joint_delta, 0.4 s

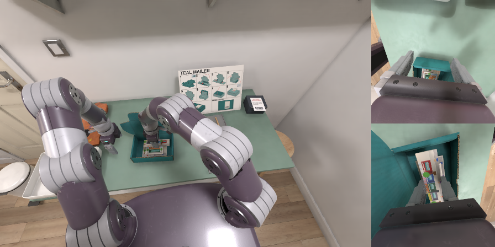R joints -35 42 37 63 0 39 -48, 440 75 102, -1 -1 -100, -99 12 1, 39. L joints 12 50 0 107 0 24 -110, 457 277 124, 0 0 -100, 99 -13 0, 94. Torso joints 759. Base. Head -10 54. Camera 15 -10 845, 57 -10 -81, -17 -98 0

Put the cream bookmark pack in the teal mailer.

R485628471408505487511490 L500500500501501500500500 B500500500
